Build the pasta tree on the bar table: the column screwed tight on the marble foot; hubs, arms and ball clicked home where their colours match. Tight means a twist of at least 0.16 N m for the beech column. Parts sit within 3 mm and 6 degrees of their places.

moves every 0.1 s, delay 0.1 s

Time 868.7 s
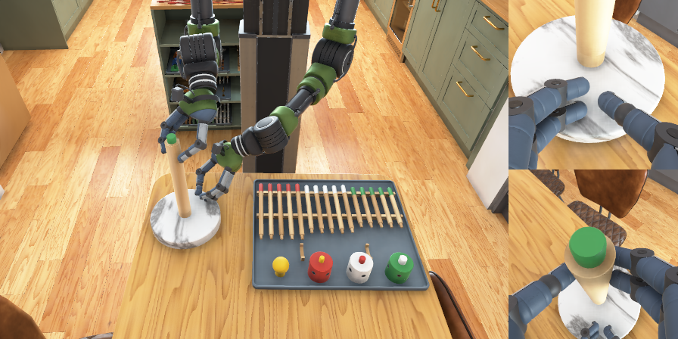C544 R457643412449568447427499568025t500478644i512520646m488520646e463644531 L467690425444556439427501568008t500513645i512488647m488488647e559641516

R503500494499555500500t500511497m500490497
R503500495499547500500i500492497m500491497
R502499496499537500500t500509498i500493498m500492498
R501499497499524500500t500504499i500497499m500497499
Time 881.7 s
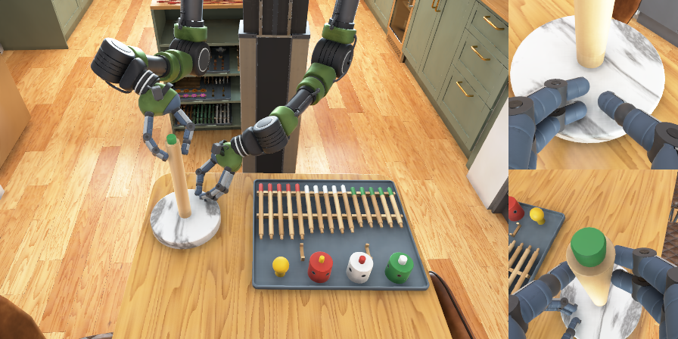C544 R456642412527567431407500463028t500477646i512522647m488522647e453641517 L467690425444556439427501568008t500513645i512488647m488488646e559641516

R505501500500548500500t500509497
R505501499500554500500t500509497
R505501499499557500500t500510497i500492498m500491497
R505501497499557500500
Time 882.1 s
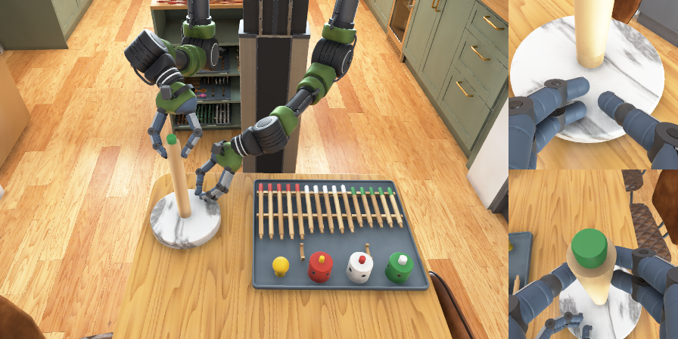C544 R457643412492568427400499510026t500479645i512521646m488521646e460644529 L467690425444556439427501568008t500513645i512488647m488487646e559641516

R505501497499557500500
R504501496499557500500t500511497i500492498m500491498
R504501495498557500500 Lm500482506
R503501494498556501500
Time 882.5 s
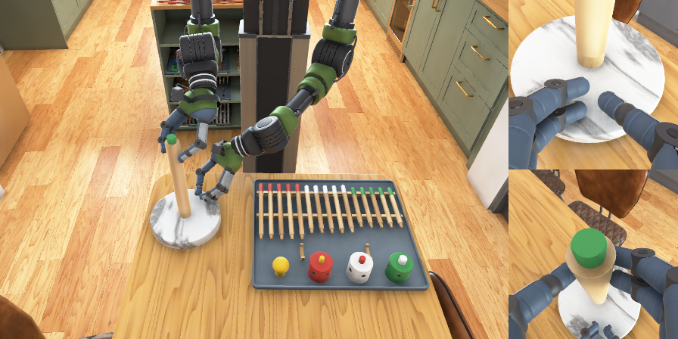C544 R457643412450568447427499568025t500478645i512520646m488520646e463644529 L467690425444556439427501568008t500513645i512488647m488488646e559641516

R503501494499552501500
R502500495499542501500t500510497i500494498m500493498
R501500496499531500500t500506498i500496499m500495499
R500500497499519500500t500501500i500499500m500499500
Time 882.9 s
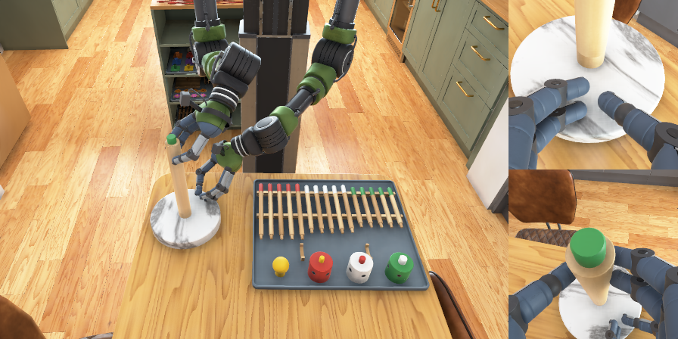C544 R458643411428567483477500597026t500478645i512520646m488521646e470640513 L467690424444556439427501568008t500513645i512488647m488488646e559641516

R500500499500507500500t500499500i500501500m500501500
R499500501500493500500t500497500i500502500m500502500
R498501502501477500500t500497500i500503500m500503500
R497502504501458500500t500497500i500503500m500503500
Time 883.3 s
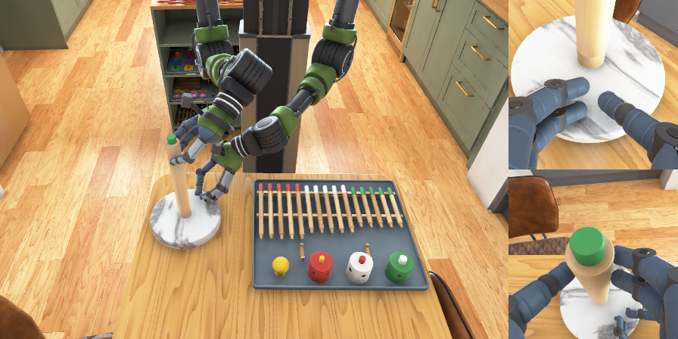C544 R458643411426567492490500599029t500476645i512522647m488522647e472639508 L467690424444556439427501568008t500513645i512488647m488488646e559641516

R496501505501446500500i500503500m500503500
R495500505500442500500i500503500m500503500
R495499504499442499500t500499500
R495499502499443499500
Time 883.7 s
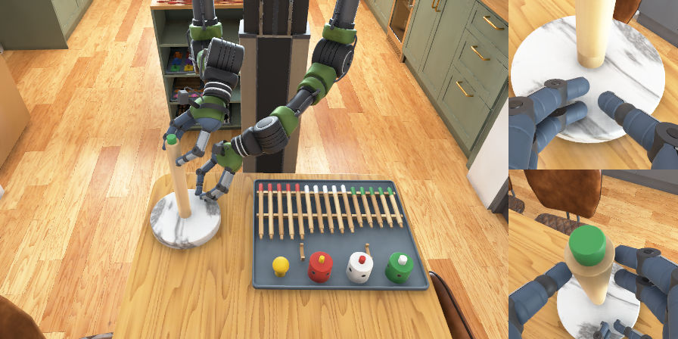C544 R457643412439567458441498581036t500473645i512526647m488526647e465643525 L467690424444556439427501568008t500513645i512488647m488488647e559641516

R495499501499443499500 Lm500482506
R495499499498442499500
R495499498499439499500
R494499497499438498500t500504500i500496500m500495500
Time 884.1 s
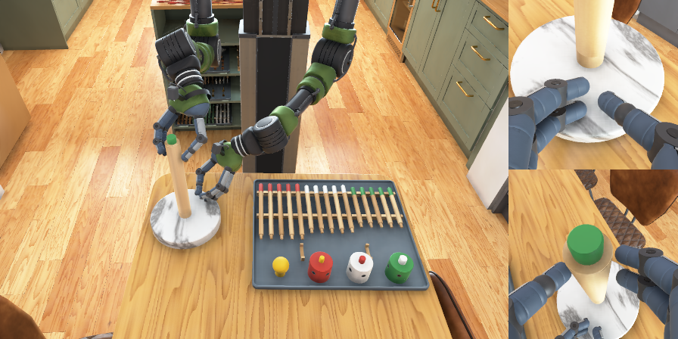C544 R457643413477568430405499530038t500472645i512527647m488527647e461644533 L467690425444556439427501568008t500513645i512488647m488488647e559641516

R494498497499445499500i500495500m500494500
R494498498499457499500t500504500i500495500m500494500
R496499498500475499500i500498499m500497499
R499500499501491500500t500508498i500493498m500493498
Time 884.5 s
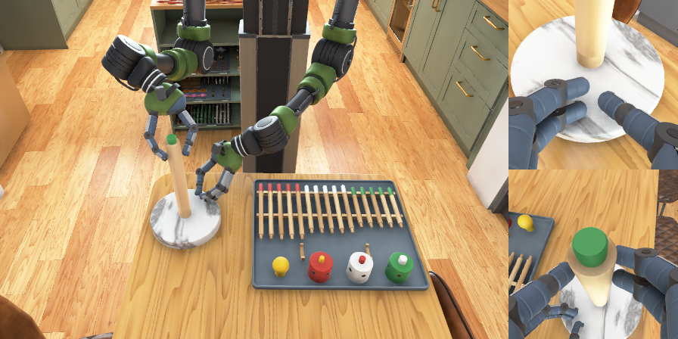C544 R456643412523566429405499468030t500476645i512523647m488523647e454642519 L467690425444556439427501568008t500513645i512488647m488488647e559641516

R501501499501506500500t500514495i500490496m500489496
R502501499501517500500i500490497
R503501500501530500500t500513496i500490498m500489497
R504501500501542500500t500512496i500490497
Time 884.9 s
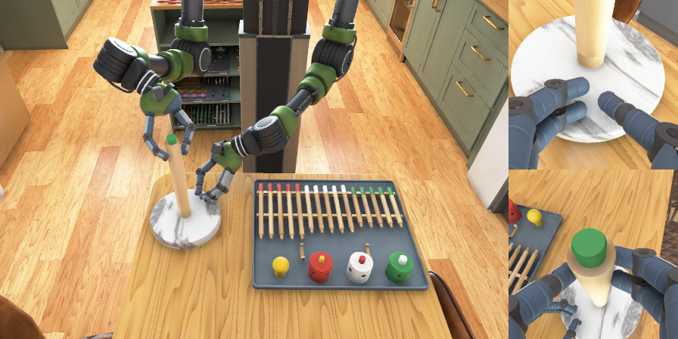C544 R456643412525567430406500466025t500479644i512521646m488521646e454642518 L467690425444556439427501568008t500513645i512488647m488488647e559641516

R505502499500551500500
R505502499500556500500i500490497
R505502498499558500500t500511497i500491498 Lm500482505
R505502497499558500500m500490497
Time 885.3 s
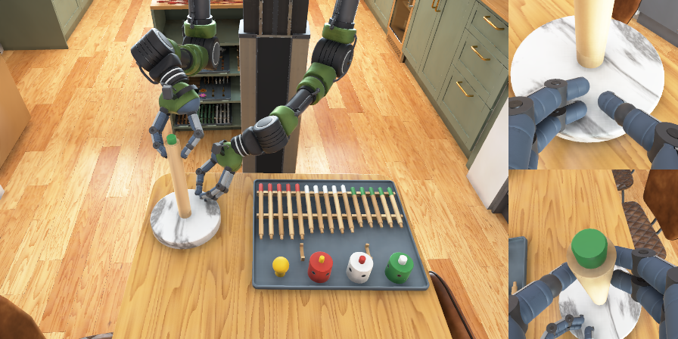C544 R457643412486568428402499518025t500479644i512521646m488521646e460644530 L467690425444556439427501568008t500513645i512488647m488488647e559641516

R505501496499557500500
R504501495499556500500t500510497i500493498m500492498
R503501494498556500500m500493498
R503501494498555500500t500509497i500494498
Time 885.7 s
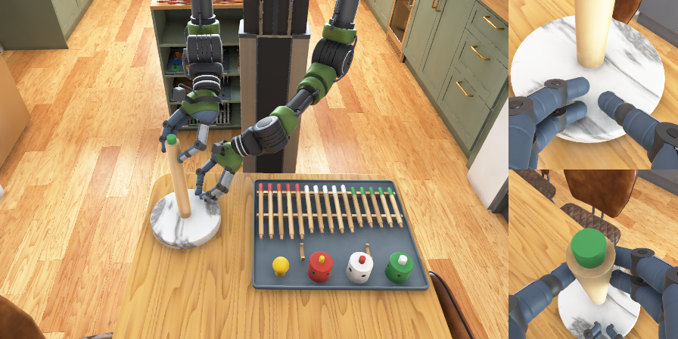C544 R457643412445568451432499574025t500478645i512520646m488520646e464644528 L467690425444556439427501568008t500513645i512488647m488488647e559641516

R502501494499548501500
R501500495499537501500t500508498i500495499m500494499
R500500497500525500500t500503499i500498499m500498499
R500500498500514500500t500499500i500501500m500501500
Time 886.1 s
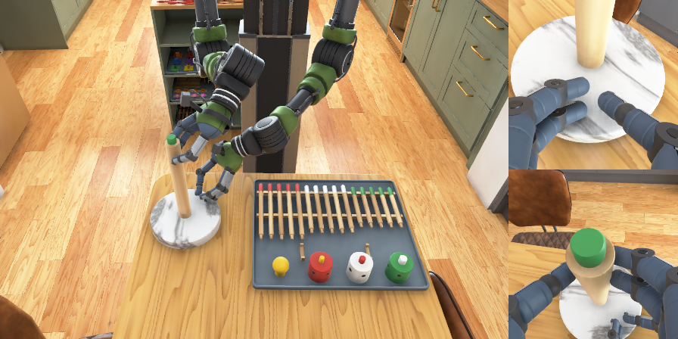C544 R458643411427567486481500598026t500478645i512521646m488521647e471640511 L467690424444556439427501568008t500513645i512488647m488488646e559641516

R500500500500500500500t500498500i500502500m500502500
R499501501500485500500t500497500i500503500m500503500
R498501503500467500500t500497500i500503500m500503500
R496502504501451500500
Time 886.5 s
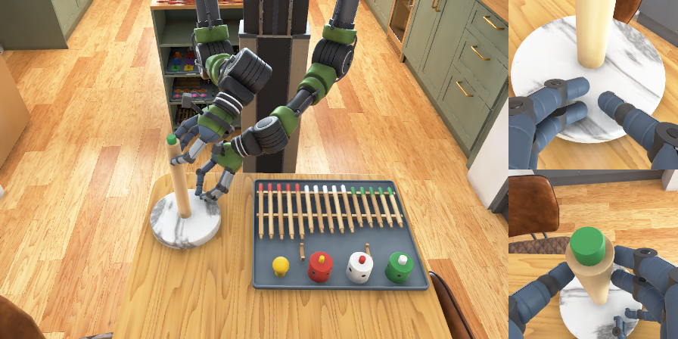C544 R458643411426567490487500599031t500475645i512523646m488523647e472639509 L467690424444556439427501568007t500513645i512488647m488488646e559641516

R495501505500443500500i500503500m500503500
R495500505499441499500t500499500
R495499504499443499500
R495499502499444499500
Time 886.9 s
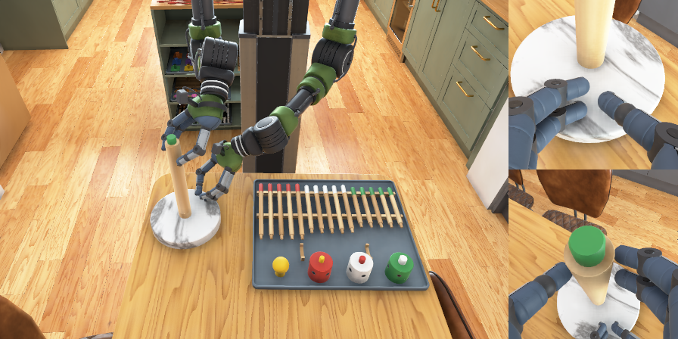C544 R457643412443567453435498576036t500473645i512526646m488526647e464644527 L467690425444556439427501568008t500513645i512488647m488488646e559641516

R495499500499443499500
R495499498499441499500
R495499497499437499500
R494498497499441499500t500499501
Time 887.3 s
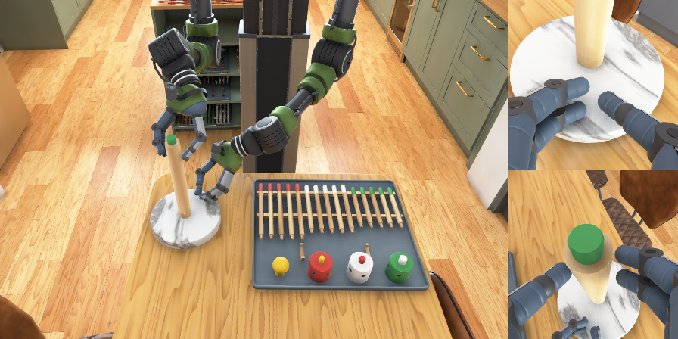C544 R457643413483568428402499522037t500473645i512527646m488527647e461644532 L467690425444556439427501568008t500513645i512488647m488487647e559641516

R494498498499450499500
R495498498500465499500
hold
R498500499501492500500
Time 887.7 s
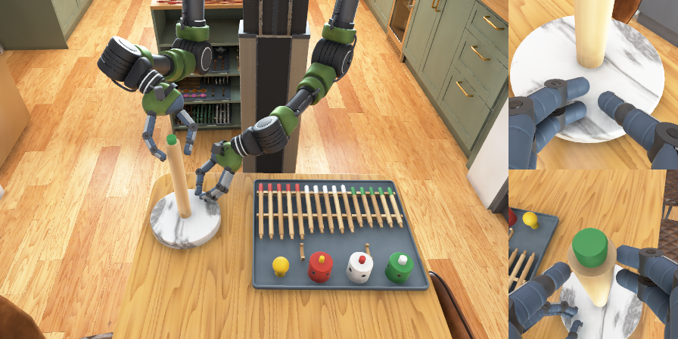C544 R456643412527566430407499464038t500472646i512527646m488527647e453642517 L467690425444556439427501568008t500513645i512488647m488487646e559641516

hold
R500501499
hold
Rt500505500i500496500m500496500 Lm500483506
